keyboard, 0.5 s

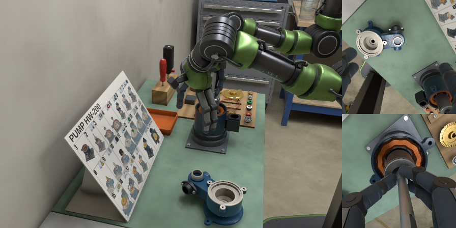R 153 545 1053, 2 100 3, 70 -4 72, 3, tips 0 -10 144, 12 8 146, -12 12 147. L 67 460 756, 0 100 0, -55 0 84, 116, tips 0 67 146, 12 -66 147, -12 -66 147. Base. Camera 740, 1 52 85, 100 -2 0

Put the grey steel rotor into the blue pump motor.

R> f11 s1 x3 middle 0 -1 -1
